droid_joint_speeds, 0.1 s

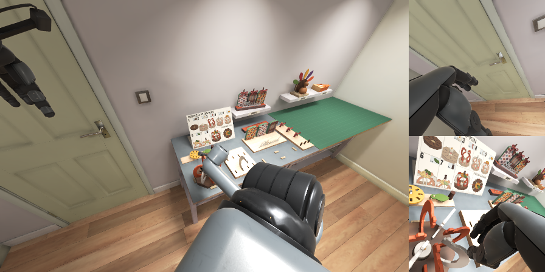R joints -24 13 14 115 -17 -77 66, 327 -534 175, 2 -4 -100, 22 -98 4, 13, tips 17 32 123, 25 62 125, 6 61 124, -13 42 59. L joints 114 35 -68 65 -100 90 -125, 588 -79 661, 0 0 -100, -100 0 0, 96, tips 17 13 122, 29 -106 123, 6 -107 125, -18 -107 121. Torso joints 830. Camera 99 -68 814, 44 -62 -65, -81 -59 0

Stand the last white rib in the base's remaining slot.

[0.23, -0.02, 0.53, -0.24, 0.00, -0.37, 0.32, 0.79, 0.000, 0.000, 0.000, 0.000, 0.000, 0.000, 0.000, 0.000, 0.000, 0.001, -0.001, 0.012, 0.00, 0.01, 0.00, 0.02, 0.00, 0.00, 0.01, 0.00, 0.000, 0.000, 0.000, 0.000, 0.000, 0.000, 0.000, 0.000, 0.000, 0.000, 0.000, 0.000, 0.000]
